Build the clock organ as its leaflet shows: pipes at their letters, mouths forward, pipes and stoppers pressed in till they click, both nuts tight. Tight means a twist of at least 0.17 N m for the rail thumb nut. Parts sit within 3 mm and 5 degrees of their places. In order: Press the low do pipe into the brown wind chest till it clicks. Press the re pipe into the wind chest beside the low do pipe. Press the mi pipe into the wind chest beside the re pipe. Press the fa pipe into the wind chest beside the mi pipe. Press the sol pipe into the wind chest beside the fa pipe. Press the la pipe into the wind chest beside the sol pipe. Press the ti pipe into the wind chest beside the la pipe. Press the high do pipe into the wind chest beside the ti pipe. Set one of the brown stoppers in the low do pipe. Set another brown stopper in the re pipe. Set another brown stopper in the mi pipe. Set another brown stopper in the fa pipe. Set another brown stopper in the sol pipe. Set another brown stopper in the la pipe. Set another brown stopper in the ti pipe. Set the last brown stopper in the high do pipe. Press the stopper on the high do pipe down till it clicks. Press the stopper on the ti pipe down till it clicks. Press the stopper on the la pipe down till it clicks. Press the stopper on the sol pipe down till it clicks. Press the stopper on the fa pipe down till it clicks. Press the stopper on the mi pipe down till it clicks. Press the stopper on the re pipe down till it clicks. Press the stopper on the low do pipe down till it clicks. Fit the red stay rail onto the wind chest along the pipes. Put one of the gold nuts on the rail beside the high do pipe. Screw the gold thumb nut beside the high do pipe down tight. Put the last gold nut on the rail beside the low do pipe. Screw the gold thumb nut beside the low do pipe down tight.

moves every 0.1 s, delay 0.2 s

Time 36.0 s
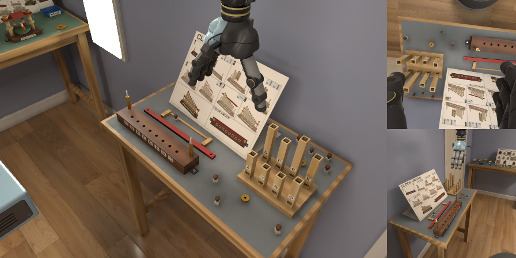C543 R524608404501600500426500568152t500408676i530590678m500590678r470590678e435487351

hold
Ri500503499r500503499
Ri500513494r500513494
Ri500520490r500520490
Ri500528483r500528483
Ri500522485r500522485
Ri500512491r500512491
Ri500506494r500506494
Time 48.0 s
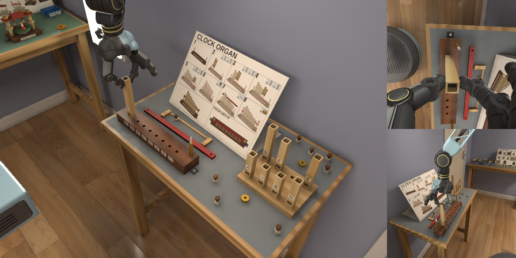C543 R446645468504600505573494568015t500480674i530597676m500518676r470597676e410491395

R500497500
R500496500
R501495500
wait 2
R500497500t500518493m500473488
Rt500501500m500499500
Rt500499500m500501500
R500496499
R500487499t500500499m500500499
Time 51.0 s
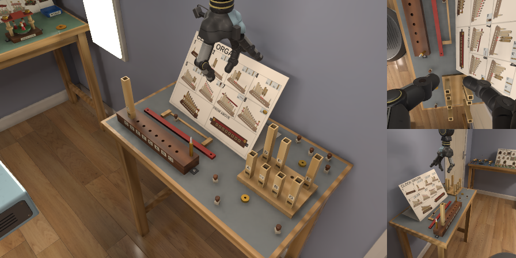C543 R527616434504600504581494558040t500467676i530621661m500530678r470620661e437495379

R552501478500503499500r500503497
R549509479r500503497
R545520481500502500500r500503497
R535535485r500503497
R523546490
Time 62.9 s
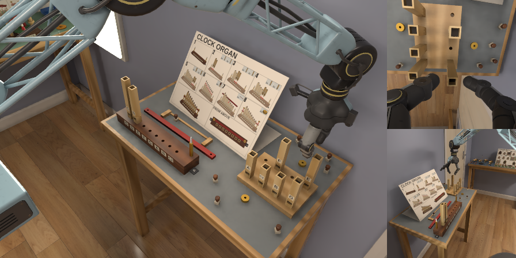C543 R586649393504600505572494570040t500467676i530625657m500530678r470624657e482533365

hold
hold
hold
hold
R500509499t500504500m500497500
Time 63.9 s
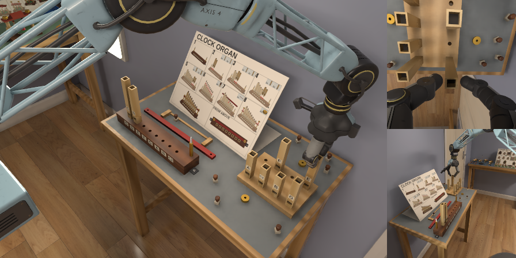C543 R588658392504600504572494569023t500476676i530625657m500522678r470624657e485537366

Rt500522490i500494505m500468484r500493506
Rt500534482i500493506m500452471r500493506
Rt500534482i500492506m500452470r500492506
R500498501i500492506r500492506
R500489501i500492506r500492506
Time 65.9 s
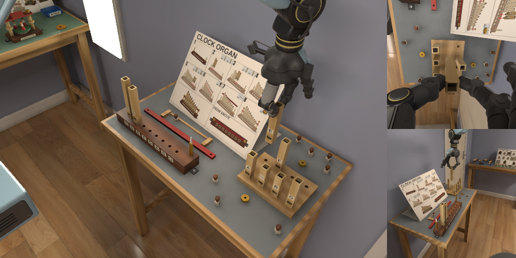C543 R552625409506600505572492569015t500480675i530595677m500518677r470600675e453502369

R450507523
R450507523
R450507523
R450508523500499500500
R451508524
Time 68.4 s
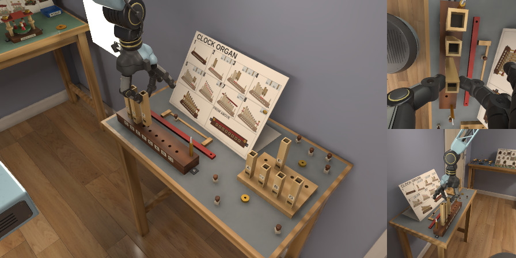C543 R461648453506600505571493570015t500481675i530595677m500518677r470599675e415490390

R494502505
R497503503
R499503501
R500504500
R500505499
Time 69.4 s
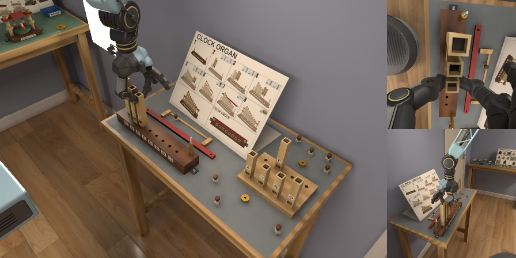C543 R458653455505600504571493571015t500481675i530595677m500518677r470599675e416492395

R500512499
R500514499
R500514499
R500512500
R500508500
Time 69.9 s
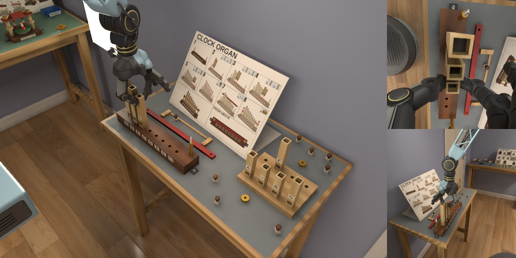C543 R458654455506600505571492570014t500482674i530595676m500519676r470599675e416493396

R500503500
R500499500
R500496500
hold
hold
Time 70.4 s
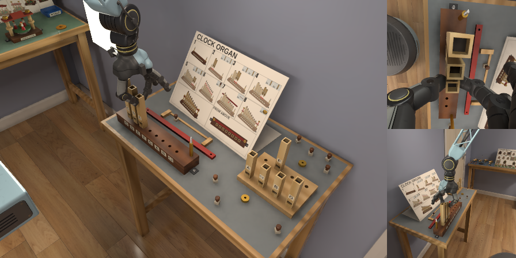C543 R458654455506600505571493571015t500481674i530595676m500519677r470599675e416493395

Rt500525488m500462480
R500498500t500509497m500486495
Rt500499500m500499500
R500497500m500501500
R500487500t500500499
R502475499t500500499m500500499
R511467495t500498499m500502499
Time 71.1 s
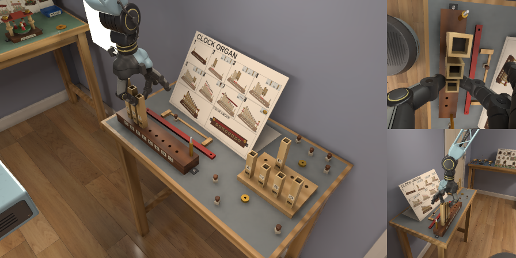C543 R458653455505600504571493571020t500478675i530595676m500521678r470599675e415492394

R523466491t500493500i500510495m500507500r500508495
R535470486t500490501i500517491m500509501r500514491
R543473483i500519489r500519487
R547478481i500516489m500504501r500515489
R548480481t500497501i500512491r500512491
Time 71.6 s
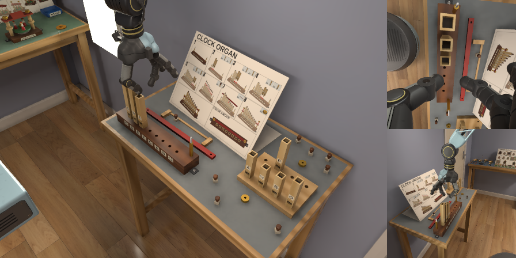C543 R469637451506600505571493570032t500472675i530607671m500527677r470609669e415487383

R549483480i500510492r500507494
R549486480i500507494m500501500
R550490480500501500500r500502498
R551492480
R551494479
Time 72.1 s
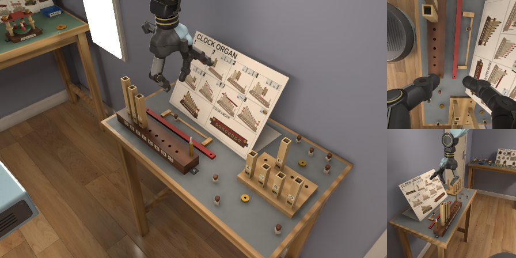C543 R494627441505600505571493570039t500468676i530623658m500530678r470623658e423488378

R551494479500500500500
R551495479
R552495480
R551496480
R551496479
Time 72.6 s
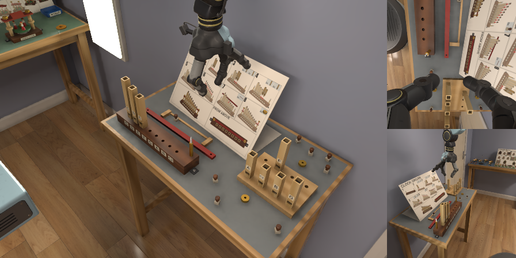C543 R520624430504600504571494570039t500468676i530624657m500530678r470624657e436493376

R551495479
R551495479
R551496480500501500500
R551499480
R549509480
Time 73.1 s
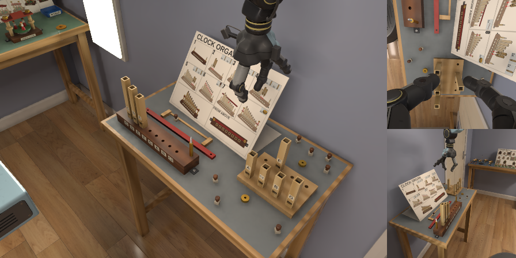C543 R547621419504600504571494570039t500468676i530624657m500530678r470624657e452502374

R544520482
R533534486
R522545492
R510550497
R502548499
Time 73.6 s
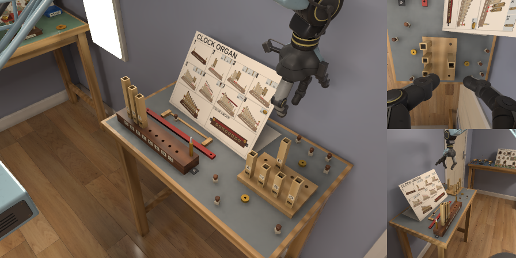C543 R569631410503600504572495569039t500468676i530625657m500530678r470624657e468517373

R499539499
R499528500
R499515500
R499505500
hold
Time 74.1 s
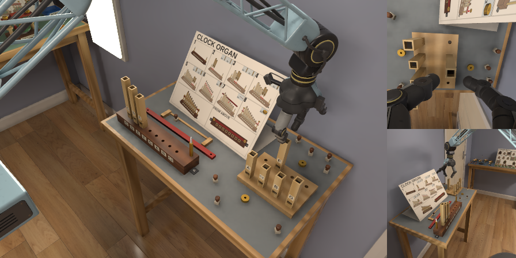C543 R571651410504600504572494569039t500468676i530625657m500530678r470624657e474524375

hold
R500510500t500502500m500499500
R500519501t500505500m500495500
R500523500t500509500m500492500
R500518500t500511500m500489500
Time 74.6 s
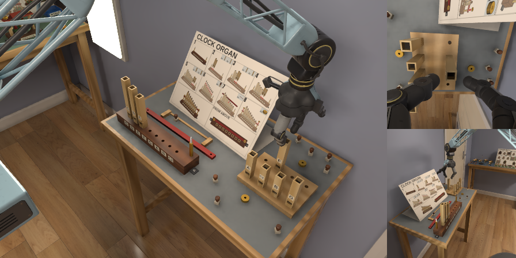C543 R570654410504600504572494569038t500468676i530625657m500530678r470624657e475526376

R500509500t500511500m500489500
Rt500508497i500498502m500488496r500498502
Rt500519492i500493506m500471486r500493506
Rt500530484m500455472
Rt500533482i500492506m500452469r500492506
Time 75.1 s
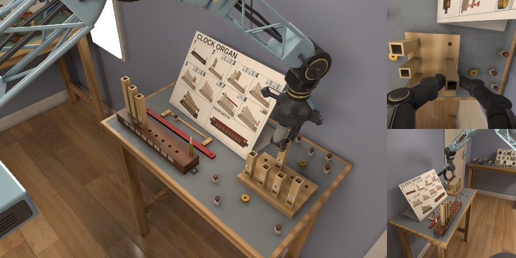C543 R571660410504600504572494569017t500479676i530624658m500519678r470624658e476528376

R499498500t500533482i500492506m500452469r500492506
R499489500i500492506r500492506
R500477500t500532483i500492505r500492505
R500462500i500492505r500492505
R500452500i500492505r500492505
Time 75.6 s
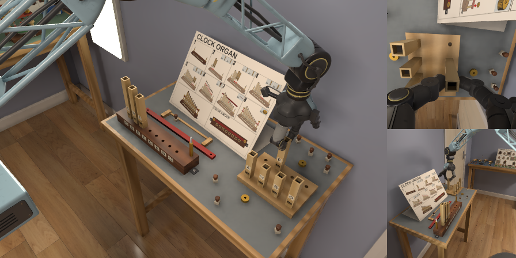C543 R570658410504600504572494569015t500480674i530612667m500518677r470611667e475526376

R497446501i500492505r500492505
R493445502i500492504r500492504
R480450507500500500500
R467460512
R454476516i500496501r500496501
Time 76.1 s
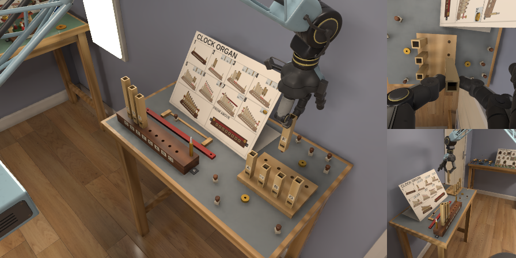C543 R568632410505600504572493569015t500480674i530599675m500518677r470599675e464513373

R448491518
R446502518
R446505519500500500500
R445506519
R445506518
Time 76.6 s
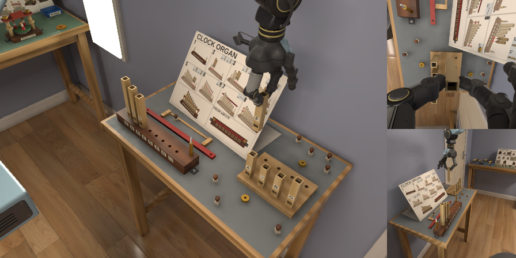C543 R544625419505600505572493569015t500481674i530594676m500518677r470594676e447499374

R445506518
R445506518
R445507519
R446508519501500500500
R447512518
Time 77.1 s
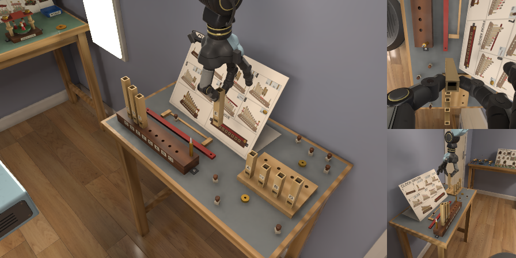C543 R515628429506600505572492569015t500481674i530594676m500518677r470594676e431491376

R447516517
R449521517
R451524517
R453527516
R456529515
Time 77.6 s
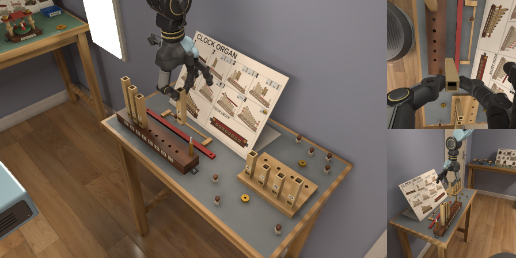C543 R488636438506600506572491569015t500481674i530594676m500518677r470594676e421488380

R464526512
R473520509
R485510505
hold
R500500500
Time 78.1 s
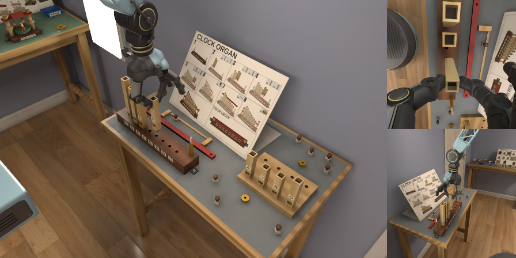C543 R469649445506600506572492569015t500481674i530594676m500518677r470594676e418490387

hold
R499500501
R495501505500499500500
R490502509500498500500
R489503510
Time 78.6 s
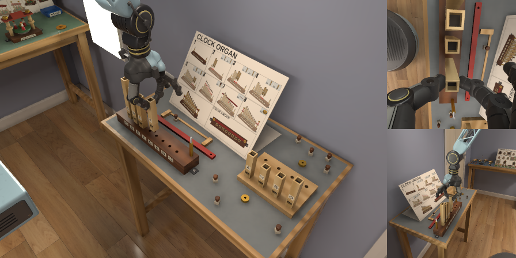C543 R468649445506600506572492569015t500481674i530594676m500518677r470594676e418490388

R492503508
R495502504
R498502502
R499503500
R500504500
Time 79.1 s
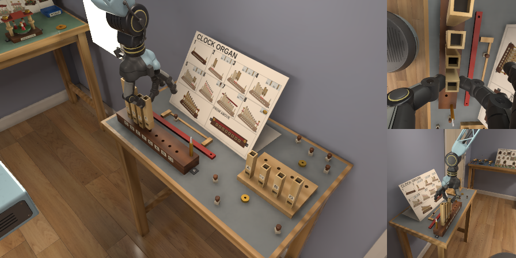C543 R464651449506600506570492570015t500481674i530594676m500518677r470594676e417490390

R500505500
R500506500
R500508499
R500509499
R500510500
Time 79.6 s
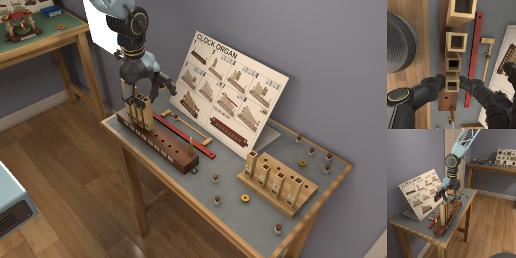C543 R464653449506600506570492570015t500481674i530594676m500518677r470594676e419492392

R500510500
R500513500
R500515500
R500514500
R500513500
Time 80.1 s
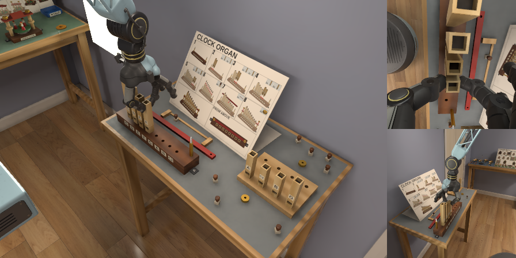C543 R464656449506600506570491570014t500482673i530594676m500519676r470594676e420493393

R500508500
R500503500
R500500500
R500497500
hold
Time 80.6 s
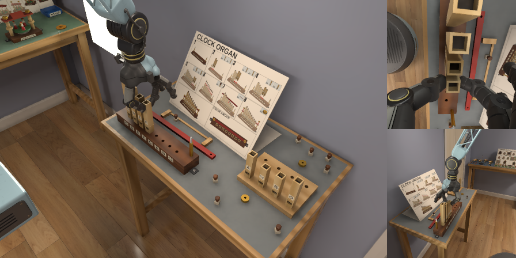C543 R464656449506600506570491570014t500481674i530594676m500519676r470594676e419493393

hold
Rt500525489m500461480
R500499500t500509497m500486495
Rt500499500m500499500
R500497500m500501500
R500487500t500500499
R502475499t500500499m500500499
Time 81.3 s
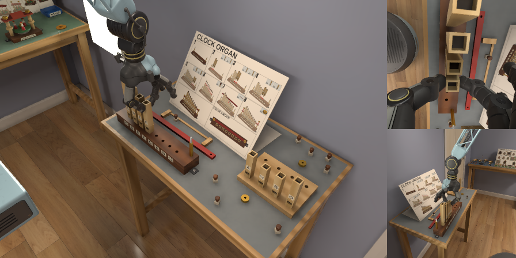C543 R464655449506600506570492570018t500479675i530594676m500520677r470594676e419492392

R513468491t500498499i500502499m500502499r500502499
R527470482t500492500i500511495m500507500r500511495
R538477474499500501500t500490501i500520489m500508501r500520489
R544483471m500507501
R547489469t500495501i500515490r500515490
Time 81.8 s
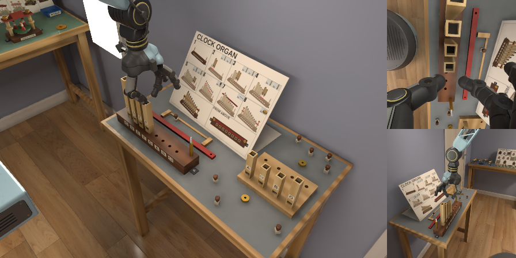C543 R471642444506600506570492571027t500475674i530600673m500525677r470600673e417487382

R548492468t500497501i500512492r500511492
R548495468i500510493r500509493
R548498468i500506495r500507495
R548502468500501500500
R548504468i500502498
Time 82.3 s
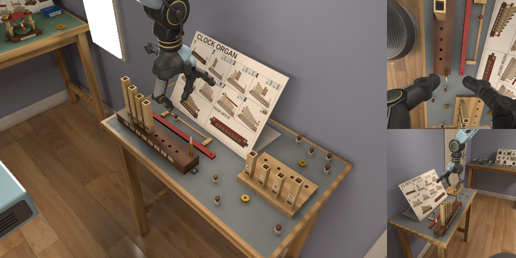C543 R496637428505600505570493571038t500468675i530623658m500530678r470621660e427488375

R547506468i500504496
R547506468499500500500
R548507468
R548507468i500503497
R547508468
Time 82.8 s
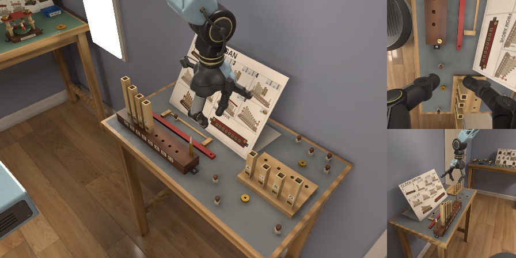C543 R520640411504600505571494570038t500468676i530622660m500530678r470624657e442495370

R547509468
R547511469500501500500i500503497
R547514469
R546516469
R545517469i500503497
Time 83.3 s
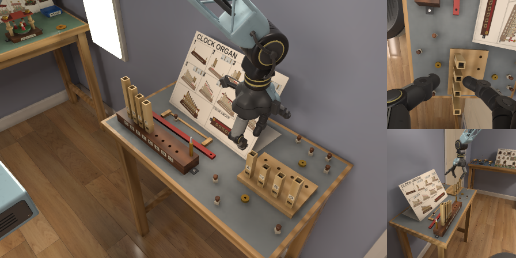C543 R545644395504600505571494570038t500468676i530620661m500530678r470624657e458505365

R543518471
R539518473i500503497
R532515479i500503497
R523511485i500503497
R512505492i500507494
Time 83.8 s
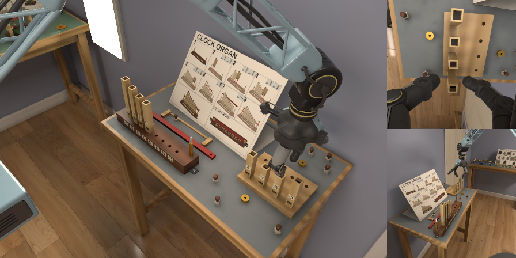C543 R567653379503600504572494570038t500468676i530618662m500530678r470624657e474519359

R504502497
R500499500i500508493
Ri500503497
hold
hold
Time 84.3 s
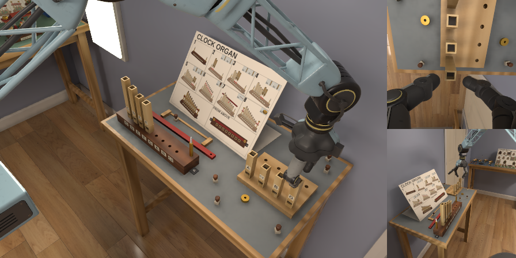C543 R572656376504600504572494570038t500468676i530625657m500530678r470624657e476521358

R499509501t500503500m500498500
R499519501500501500500t500506500m500494500
R500523501t500509500m500491500
R500518500t500511500m500489500
R500509500t500504500m500497500
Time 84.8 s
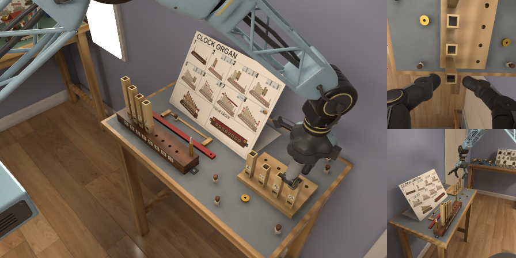C543 R572661377504600504572494569032t500471676i530625657m500526678r470624657e478524358

Rt500508498i500497503m500487496r500498502
R500500500t500520491i500493506m500469485r500495504
Rt500532484m500453472r500493506
Rt500533482i500492506m500453470r500492506
R499498500t500533482i500492506m500453470r500492506
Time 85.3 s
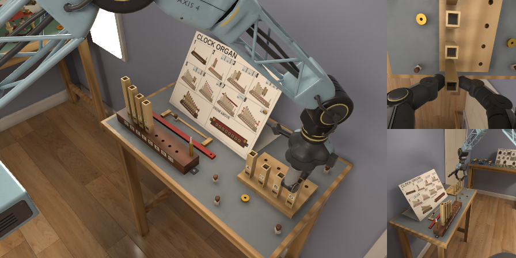C543 R572664377504600504572494569016t500479675i530621661m500518677r470621660e479525358

R500490500t500533483i500492506r500492506
R500478500i500492505r500492505
R500464500i500492505r500492505
R500455500i500492505r500492505
R498449501i500492505r500492505
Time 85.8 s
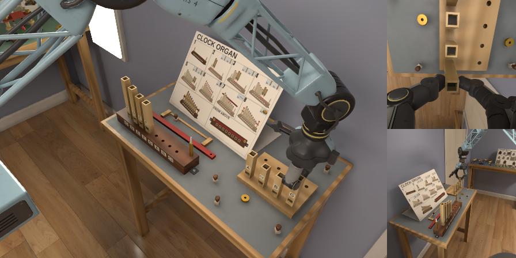C543 R572658376504600504572494569015t500480674i530609669m500518677r470609669e476521358

R496447503i500493504r500493504
R488449508
R478454514500500500500
R467466521i500498501r500498501
R460476526
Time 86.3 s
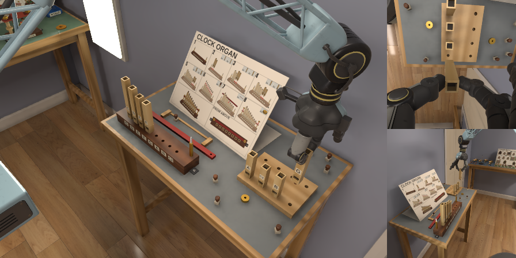C543 R568632379505600505572493569015t500480674i530599675m500518677r470599675e463508358

R456488529
R454494529
R453497529
R453496530500499500500
R453496530
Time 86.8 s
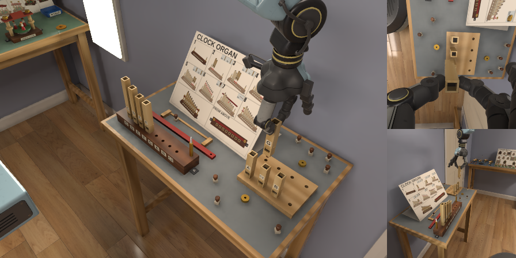C543 R547624392505600505572493569015t500480674i530598675m500518677r470598675e446495362

R453496530
R453497530
R454497530
R454499529
R454501529501500500500
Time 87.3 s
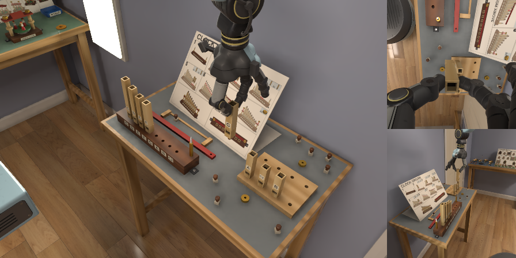C543 R522622408506600505571493570015t500480674i530598675m500518677r470598675e431487365

R454507529
R455513528
R458521527
R461528525
R464535523
